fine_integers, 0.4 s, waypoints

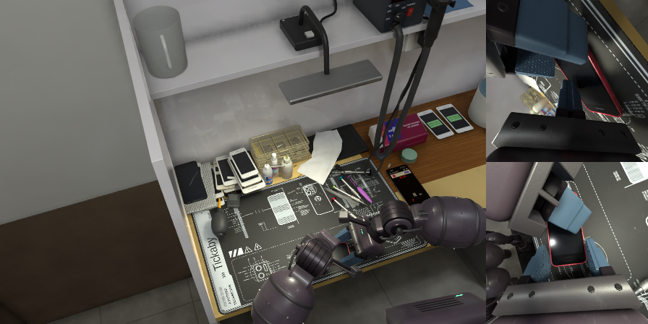R 655 -67 22, 13 65 -75, 98 -20 -1, 60. L 686 -19 30, 52 -42 -74, -26 75 -61, 0. Camera 171 294 1080, 63 -14 -76, -30 -95 -7
65500,-6659,2194,-20028,-16259,-7494,5974,68608,-1874,2994,-5837,25187,-7847,0

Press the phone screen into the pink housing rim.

65506,-6656,2081,-20035,-16233,-7448,5636,68612,-1879,1668,-5836,25191,-7848,154
